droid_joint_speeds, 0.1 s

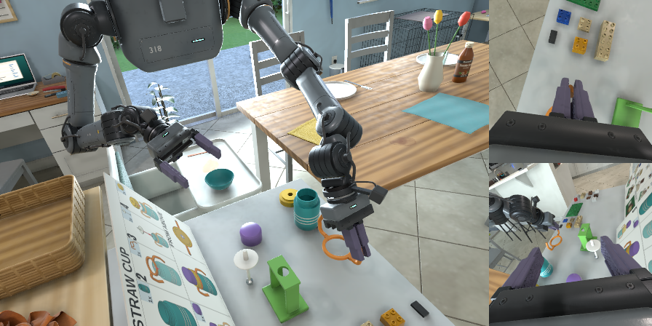R joints -4 23 -18 130 -17 -44 -139, 500 -93 262, 84 44 -34, 39 -90 -19, 94. L joints 57 9 -47 40 -37 -49 -104, 756 155 98, 51 4 -86, 10 -100 1, 9. Torso joints 482. Camera 1080 -197 651, -78 28 -56, 40 91 -10

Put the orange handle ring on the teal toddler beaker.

[0.56, 0.16, 0.36, -0.37, -1.51, 0.84, 2.07, 0.00, -0.36, 0.29, 0.36, 1.08, -0.25, -0.31, 0.70, 1.00, 0.000]
